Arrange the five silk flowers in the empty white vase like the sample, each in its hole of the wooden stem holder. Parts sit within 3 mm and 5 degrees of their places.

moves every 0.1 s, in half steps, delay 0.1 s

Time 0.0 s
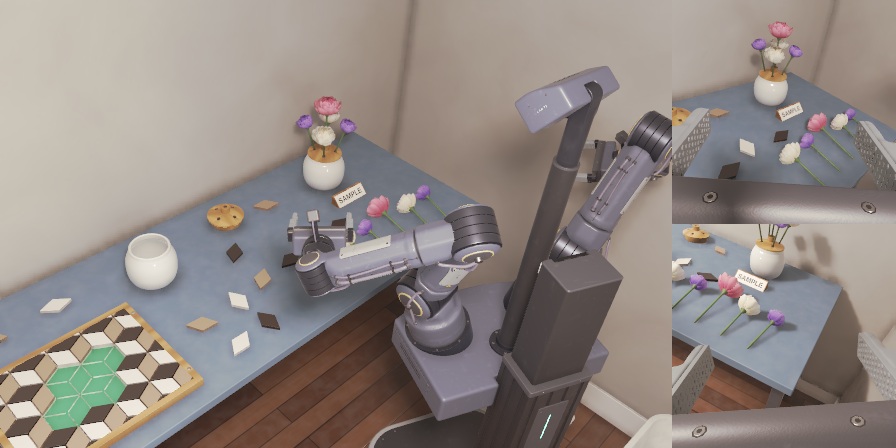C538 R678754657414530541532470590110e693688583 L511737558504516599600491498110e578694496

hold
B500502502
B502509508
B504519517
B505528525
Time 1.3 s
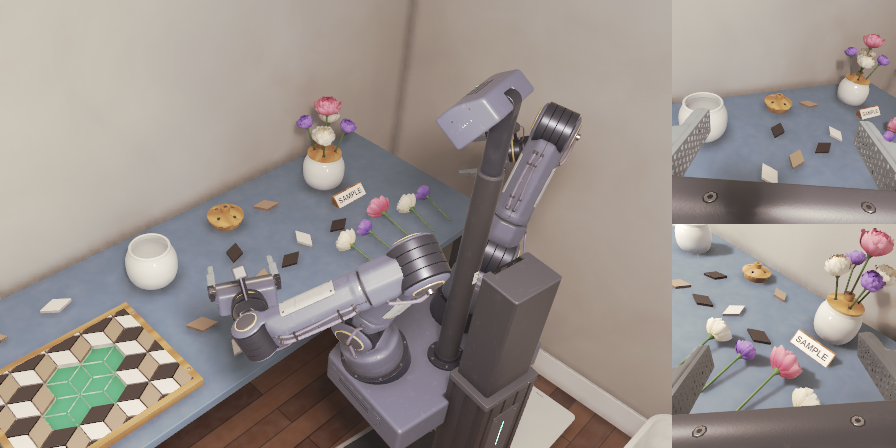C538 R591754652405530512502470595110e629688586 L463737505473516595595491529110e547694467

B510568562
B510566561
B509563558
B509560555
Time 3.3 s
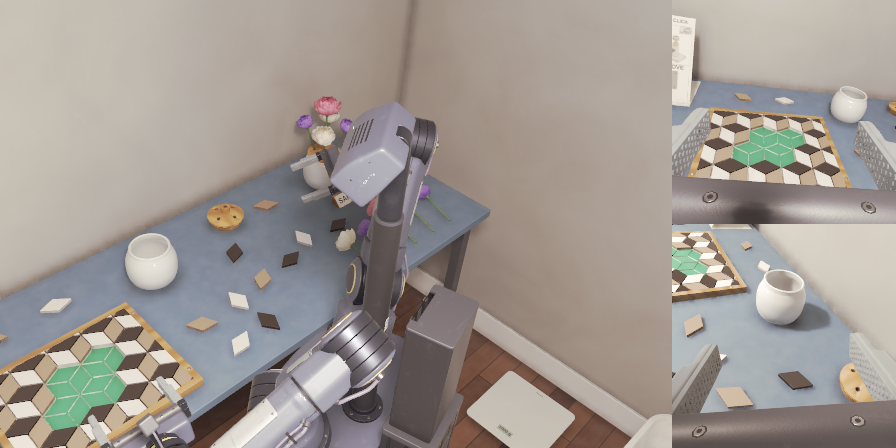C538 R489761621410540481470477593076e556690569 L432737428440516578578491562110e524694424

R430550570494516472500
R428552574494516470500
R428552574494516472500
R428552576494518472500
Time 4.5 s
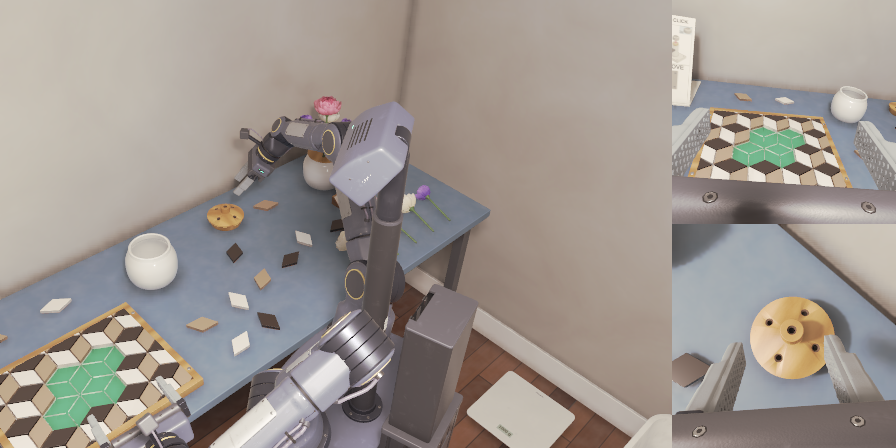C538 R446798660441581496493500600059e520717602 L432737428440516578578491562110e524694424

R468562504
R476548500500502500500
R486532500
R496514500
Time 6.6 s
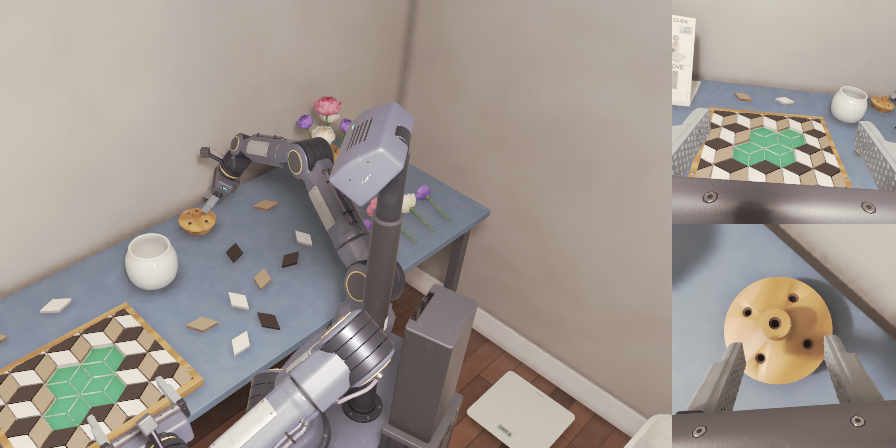C538 R423809654449586497494500600047e500728600 L432737428440516578578491562110e524694424

R470526492
R486528500
R492524500
hold
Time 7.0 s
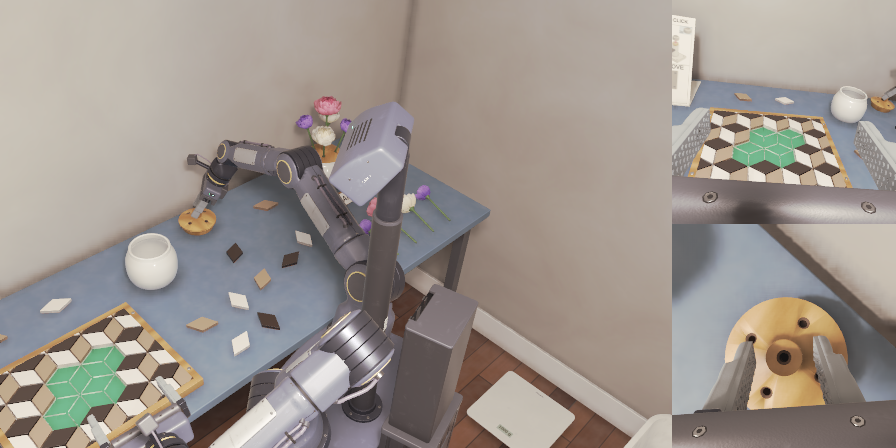C538 R418815653450587497494500600043e495734600 L432737428440516578578491562110e524694424

R500504498
hold
R502498498500500500460
R502498498500500500460
R502498500500500500460
hold
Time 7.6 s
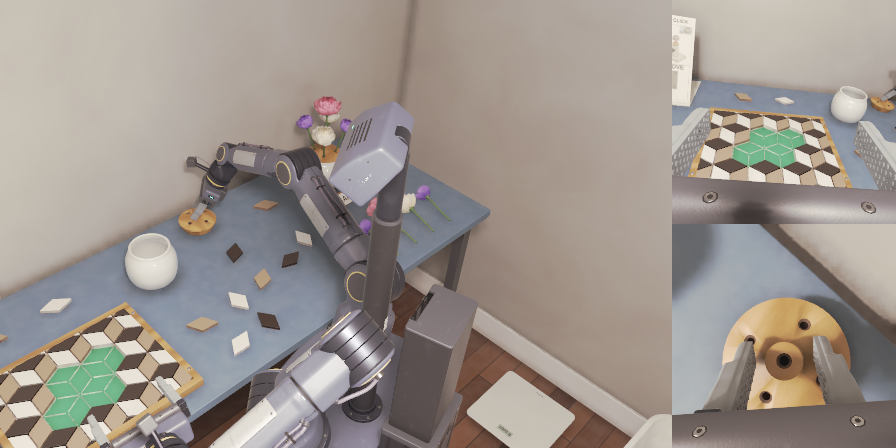C538 R418815653450587497494500600037e495734601 L432737428440516578578491562110e524694424

R502498500500500500463
hold
R502498498
hold
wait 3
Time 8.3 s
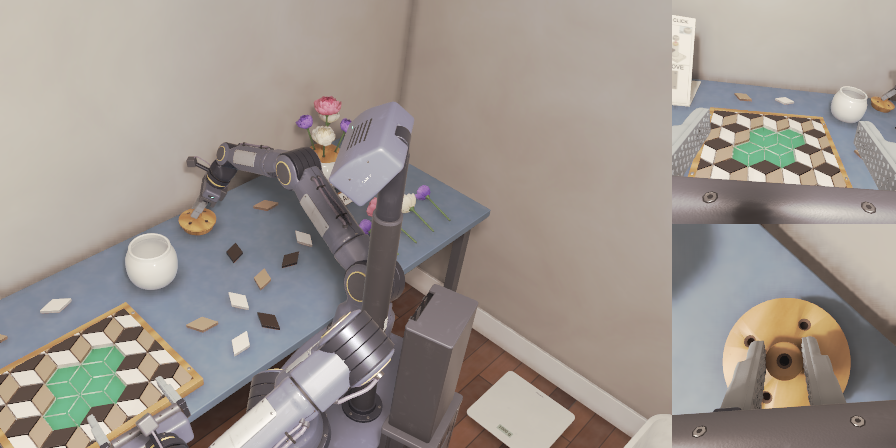C538 R418815653450587497494500600027e495734601 L432737428440516578578491562110e524694424

R502482500
R502464500
R500440498
R500422498
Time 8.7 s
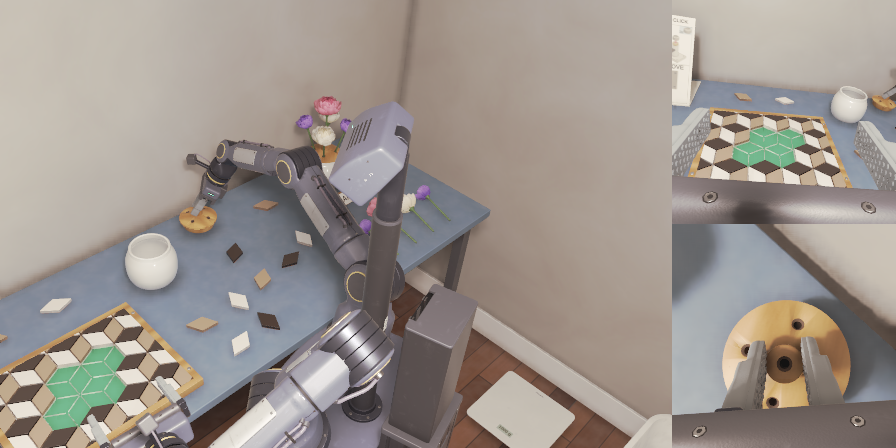C538 R418808653450587497494500600026e496731599 L432737428440516578578491562110e524694424

R500408498
R500404496
R496410480500502500500
R488420464500506500500
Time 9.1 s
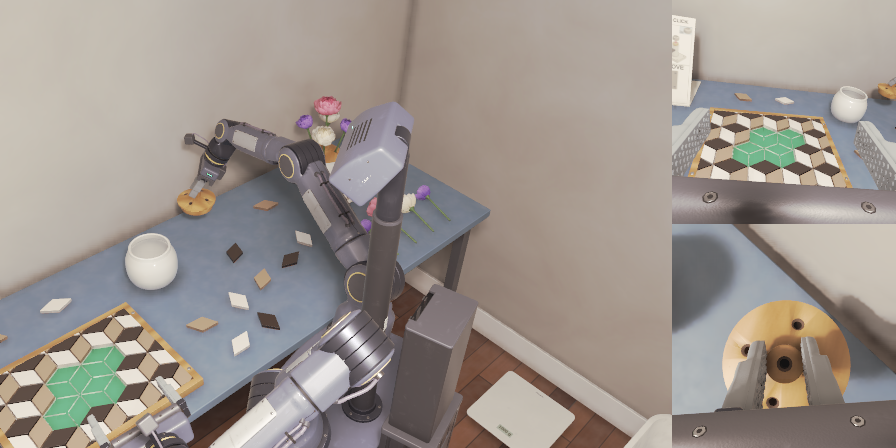C538 R417789651450587497494500600025e498723595 L432737428440516578578491562110e524694424

R482442446500510500500
R476464432500514500500
R474484424500514500500
R474494420500514500500
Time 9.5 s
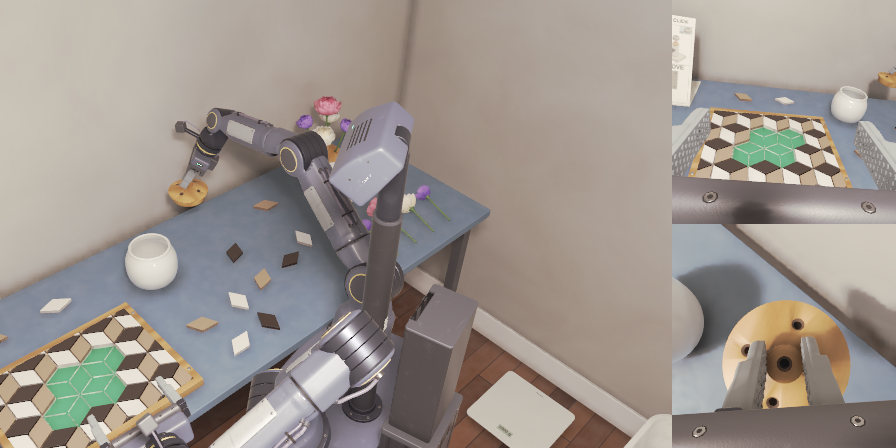C538 R412781638450587502504500600025e498713585 L432737428440516578578491562110e524694424

R474498420500514500500
R474498422500514500500
R472496424500514500500
R476496430500514500500
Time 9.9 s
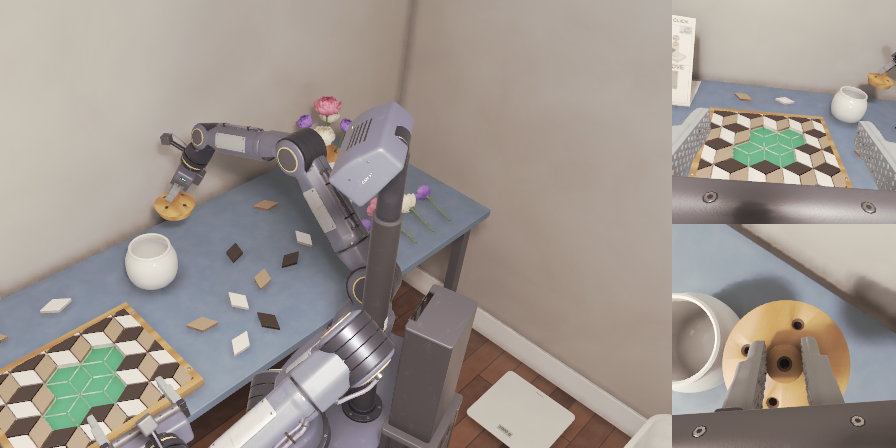C538 R406781621451587507514500599025e496706574 L432737428440516578578491562110e524694424

R482498444500510500500
R490498464500506500500
R496498484
hold
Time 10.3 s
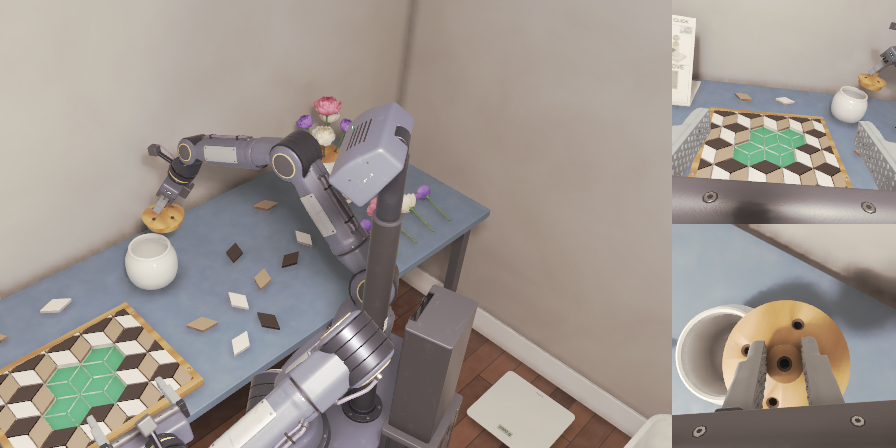C538 R403781612451587510520500598025e494704567 L432737428440516578578491562110e524694424

hold
R504498500
R504496498500502502500
hold
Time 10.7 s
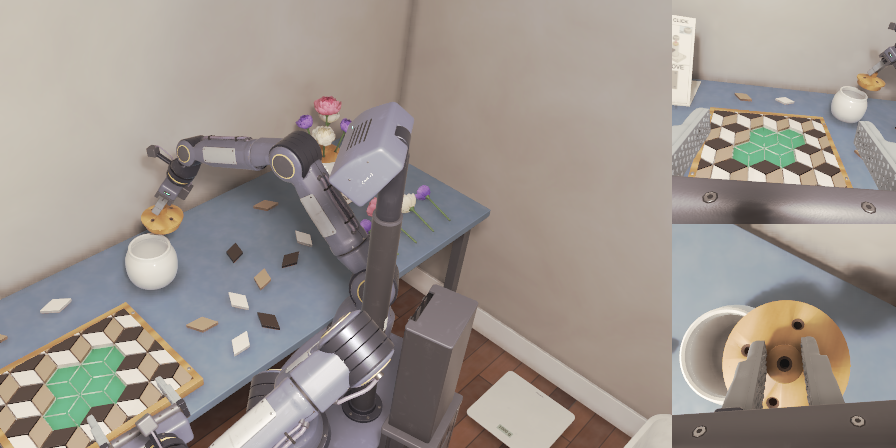C538 R403780612451586510521500598025e495704567 L432737428440516578578491562110e524694424

R502496500500500500500
hold
hold
hold
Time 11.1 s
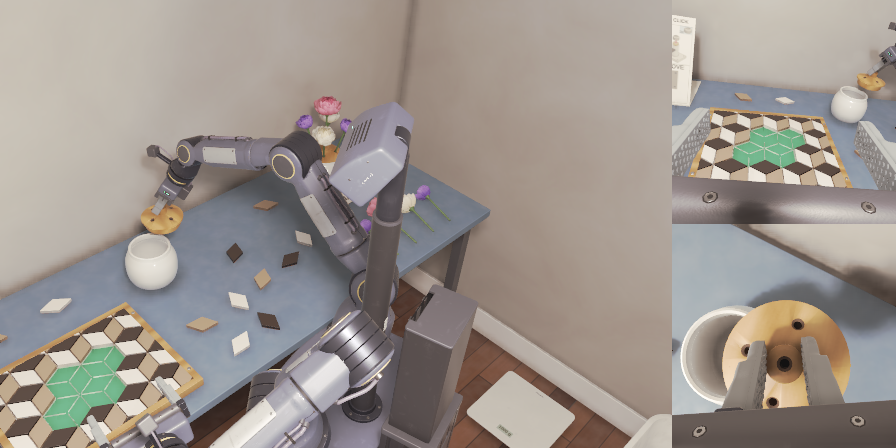C538 R403781612451587510520500598025e495704567 L432737428440516578578491562110e524694424

hold
R498500486
R490500470500502500500
R484502454500504500500
R482502448502504500500
R482504448502504500500
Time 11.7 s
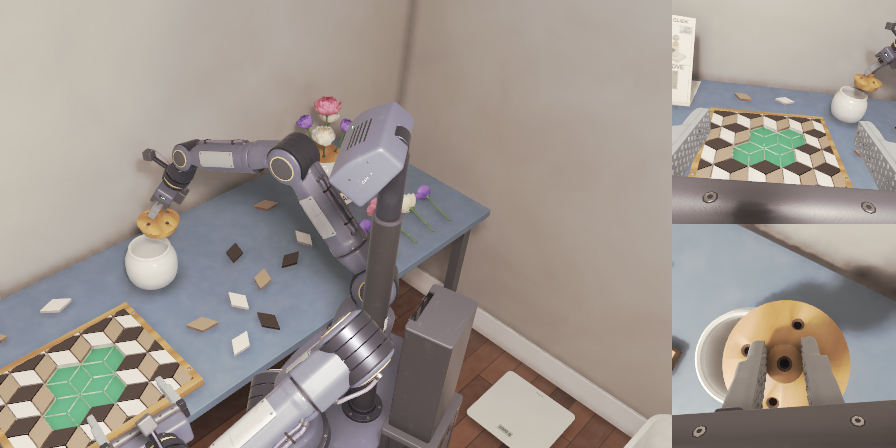C538 R400781605451587511522500598025e493703562 L432737428440516578578491562110e524694424

R484506452
R490512468500502500500
R496518484
R500524494
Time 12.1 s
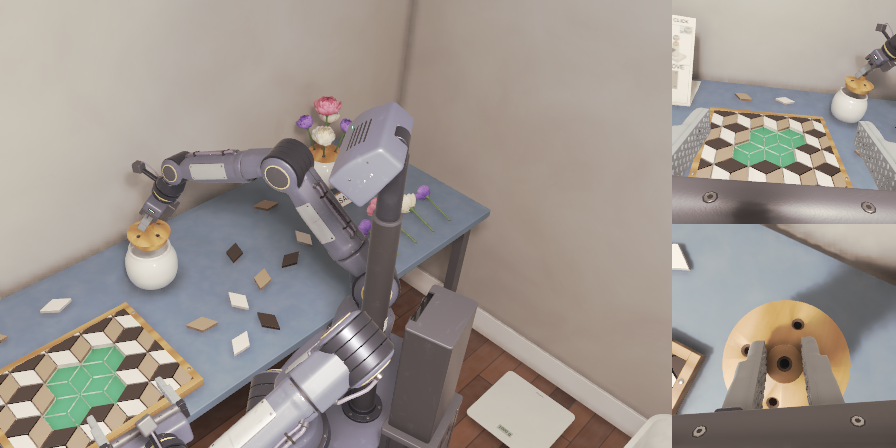C538 R397784597452587513524499597025e490704557 L432737428440516578578491562110e524694424

R502522498
R504522500
R504522500e490508496
R502524500e488508494
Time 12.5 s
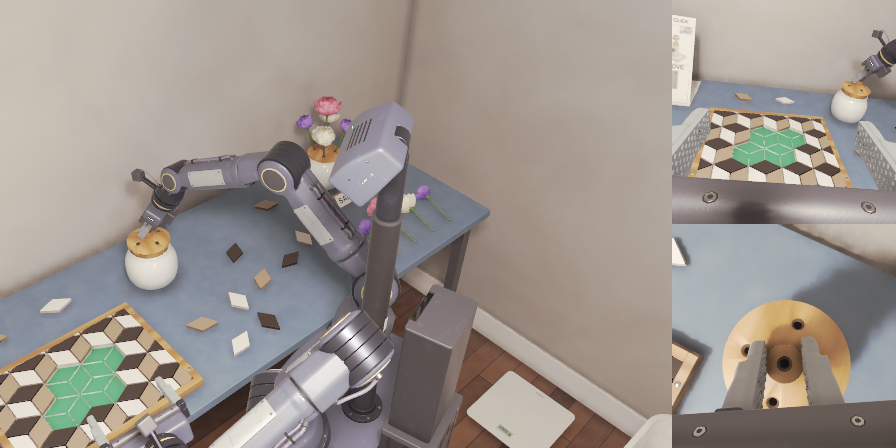C538 R397789596452587513524499597025e488705557 L432737428440516578578491562110e524694424

R502520500
R504510500
hold
hold
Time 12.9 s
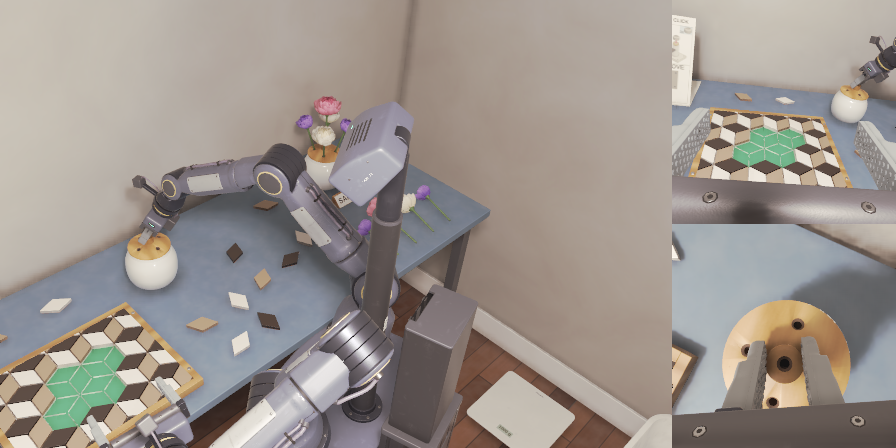C538 R397793596452587513524499597025e487706557 L432737428440516578578491562110e524694424

hold
R502500500500500500520
hold
hold
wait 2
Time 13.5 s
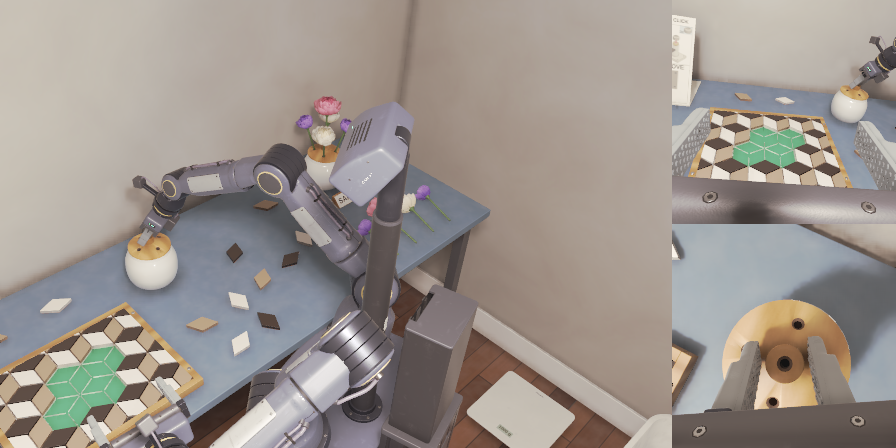C538 R397793596452587513524499597046e487706557 L432737428440516578578491562110e524694424

hold
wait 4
R504498502
hold
hold
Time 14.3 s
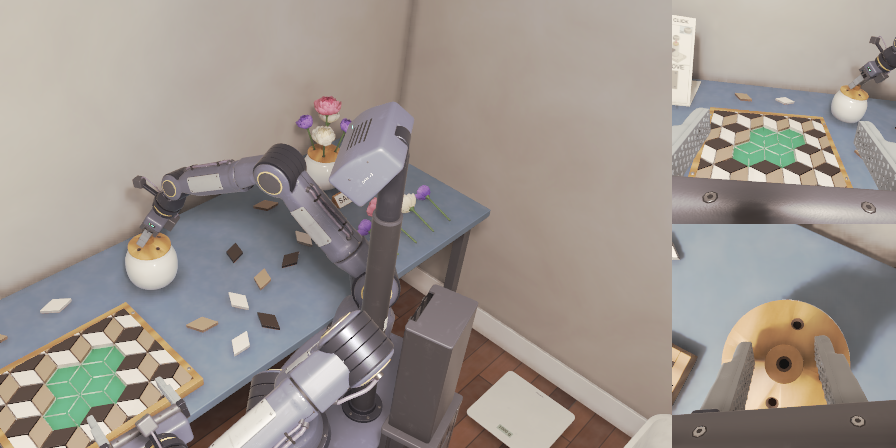C538 R397793597452587513524499597046e487706557 L432737428440516578578491562110e524694424

hold
R508484498 L500506518500502500500
R514466496 L494512540502506502500
R524446496 L490518562502508504500
R534434496500502500494 L486526580502510504500
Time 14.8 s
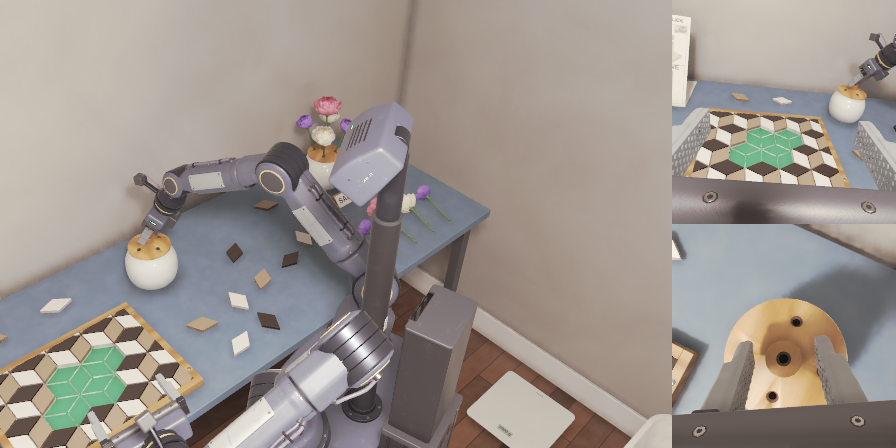C538 R399787596452587513524499597046e491703555 L430740436443515581580491559110e523694423

R552440506 L482534596502512504500
R570456516498504500500 L478538612504514504500
R592480532498508500500 L478540618504514504500
R608500542498510498500 L480540618502514504500
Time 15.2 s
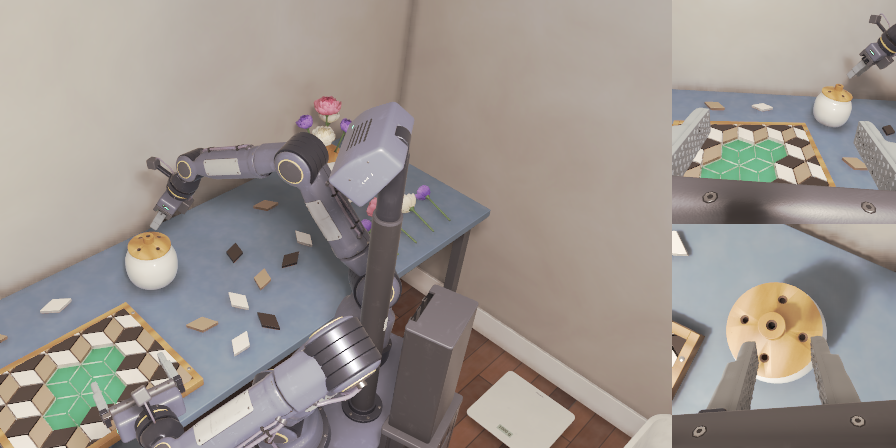C538 R413777599452587514528500596040e503694555 L425748459451511586586492550110e514692419

R620510548498512496500 L478542622502516504500
R616512548498512498500 L478540618504516504500
R620512548500510498500 L476542620504514504500
R622512550500510496500 L476542620504514506500
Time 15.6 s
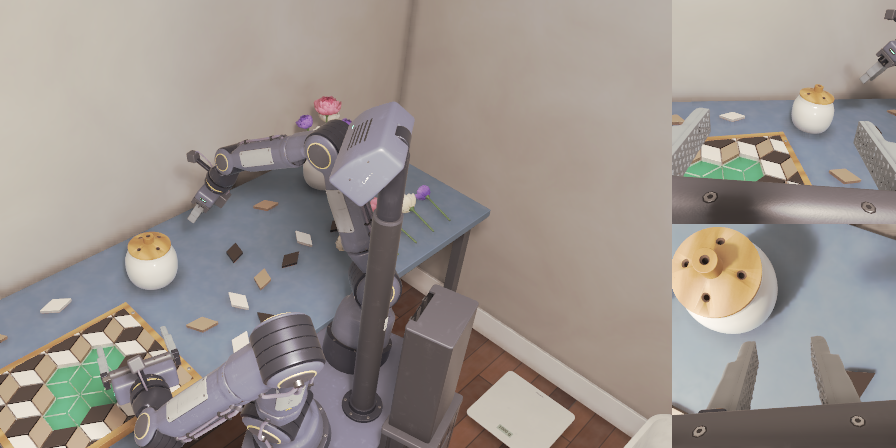C538 R439780610455587517536500593040e520689560 L419757485461508592592494540110e486688422

R618512548498512496500 L476540616504514506500
R618512548498512498500 L474540618504514506500
R616510546498510498500 L476540616504514506500
R618510546498510498500 L478540618504514504500
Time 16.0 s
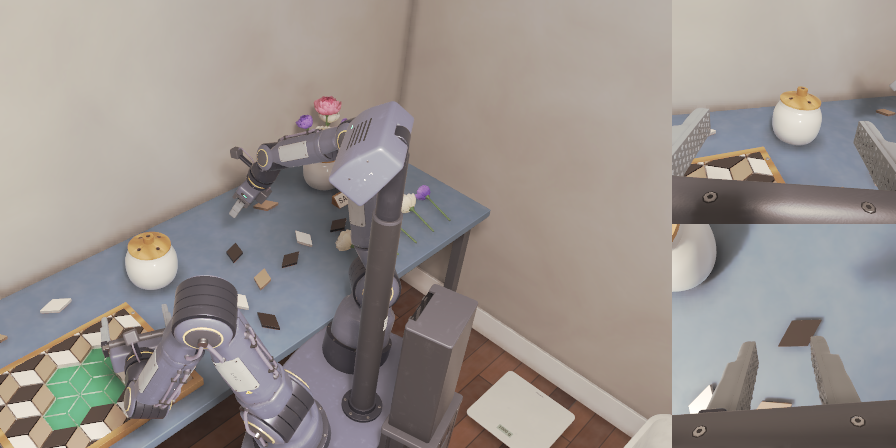C538 R464783621457588520543501590040e536687564 L413766511471504596596497529110e457691442

R616512546498510496500 L476540616504514504500
R620512548500512496500 L476540614504514506500
R620510548500512498500 L478534600504512504500
R616510546498512498500 L484526578504510504500
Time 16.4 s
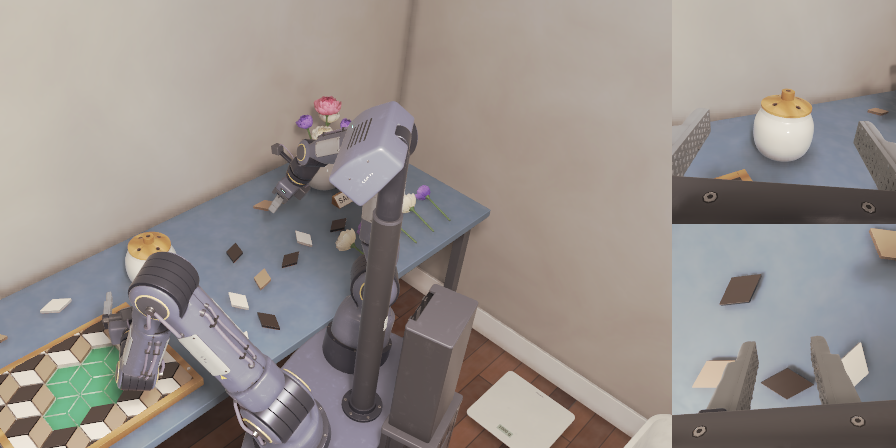C538 R489785631460589522550501586040e549687565 L408775535481501598598499519110e442701461

R618512544498512496500 L486520560502508504500
R618512546498510496500 L488514544502506502500
R618510546498510498500 L494506522
R616510546500510498500
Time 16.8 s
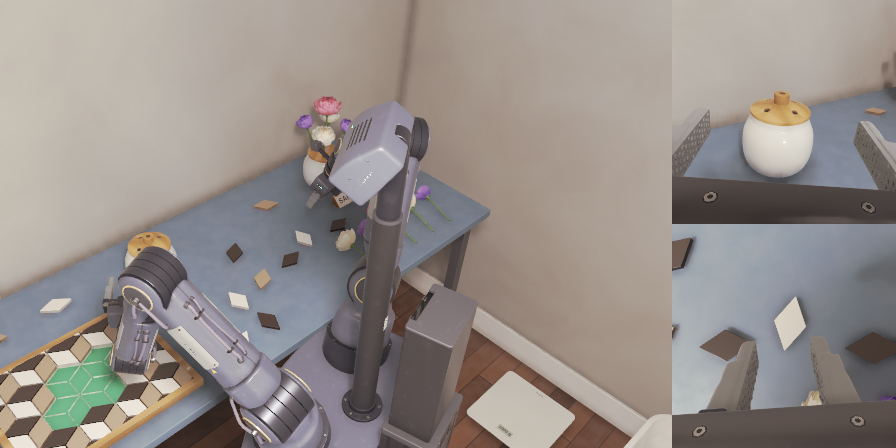C538 R512788640464590523556501583040e551688566 L406779545486500599599500514110e438706468

R620510546500512498500
R616510544500512498500 L500498498
R618512546500510496500
R618512546498510496500
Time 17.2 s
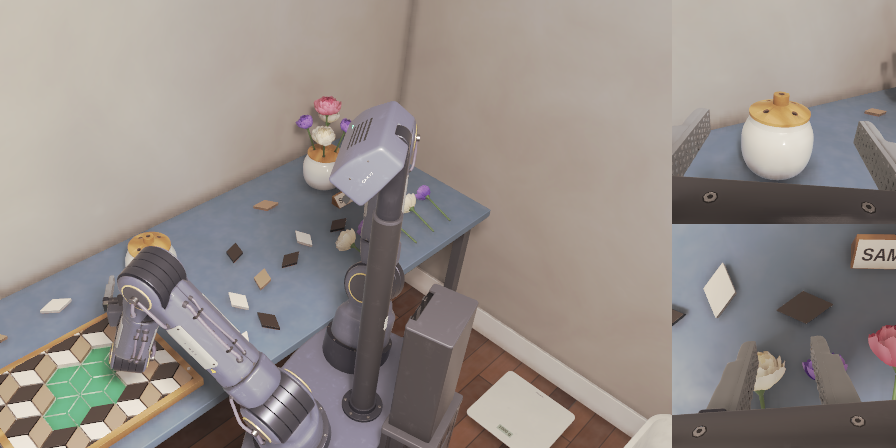C538 R541791652467591526564501577040e544691575 L406779545486500599599500514110e438706468

R616512546498512498500
R620510546500512498500 L502498498
R620510544500510498500
R622510544500512498500
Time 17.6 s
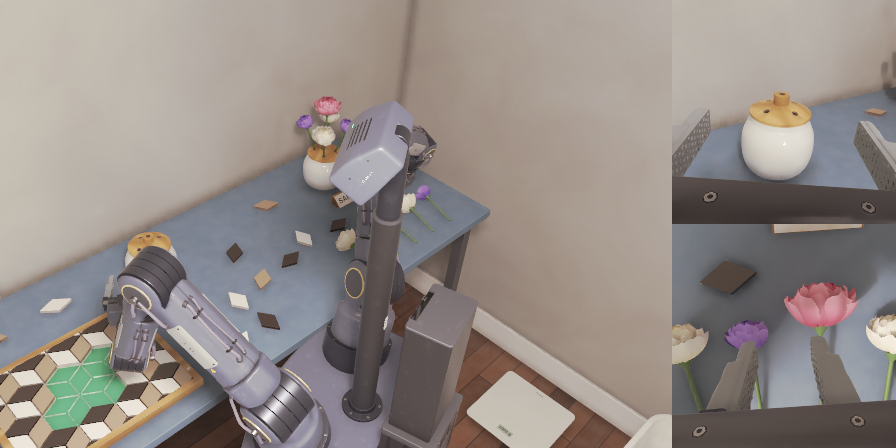C538 R562793661470592527569501572040e542701592 L406779545486500599599500514110e438706468

R620512546500512496500
R620512546500512496500
R618512544498512498500
R614514544500512498500
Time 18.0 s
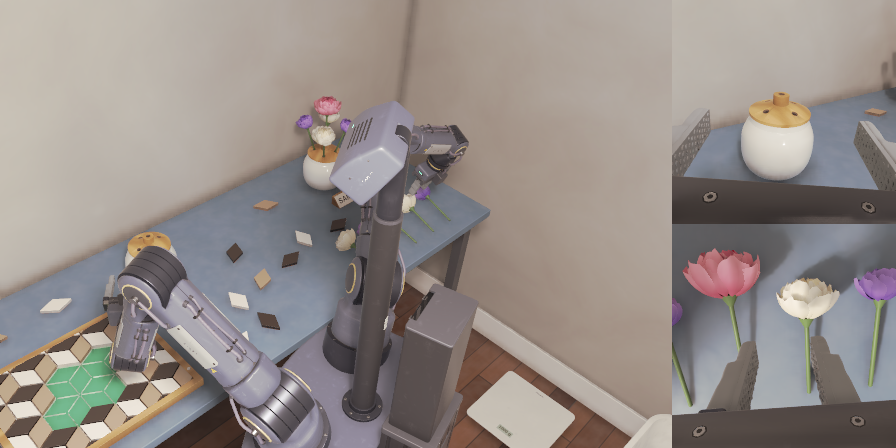C538 R591796673475593528576501565040e552717606 L406779545486500599599500514110e438706468

R594532542500510498500
R568550538500508498500
R536566530
R508570522
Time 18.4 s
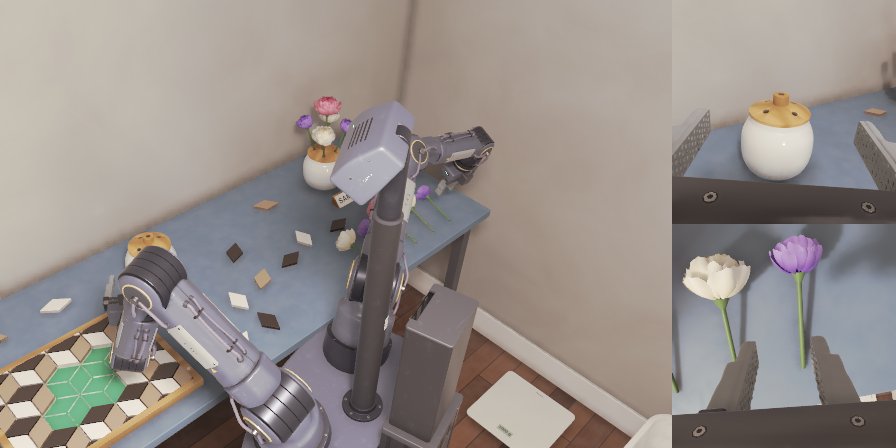C538 R607807682477593528579501561040e564734613 L406778545486500599599500514110e438706468

R496556514
R494536508
R498516502
hold
